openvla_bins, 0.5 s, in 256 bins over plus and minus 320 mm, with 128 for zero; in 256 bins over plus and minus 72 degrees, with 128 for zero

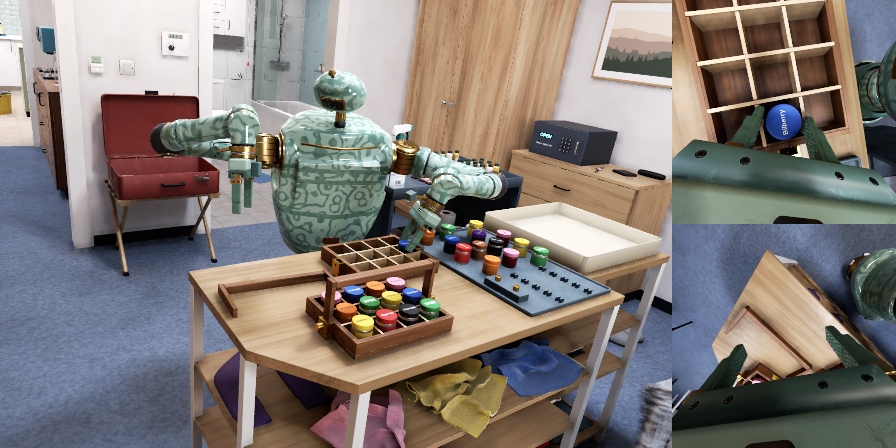R -239 -47 1306, -4 99 16, 6 -16 99, 110. L 210 57 1513, -50 83 23, -17 -36 92, 55. Base. Camera 617, 10 -93 -35

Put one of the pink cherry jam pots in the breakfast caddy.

128 122 126 128 128 128 255 129 123 126 128 128 128 120 128 128 128
